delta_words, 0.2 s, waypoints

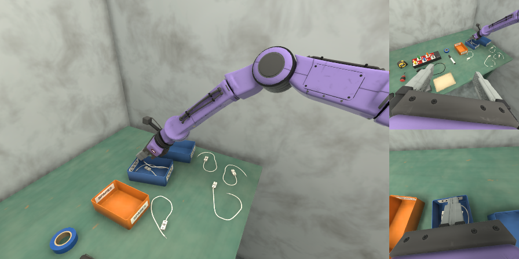R -204 462 579, -72 67 17, 21 -2 98, 0. L 38 139 -58, -53 52 67, 84 19 51, 94. Camera 540, 0 51 86, 100 0 0

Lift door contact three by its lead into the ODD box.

R right 11 down 31 near 6 tipnear 1 tipright 2 open 1 L right 1 up 1 tipaway 0
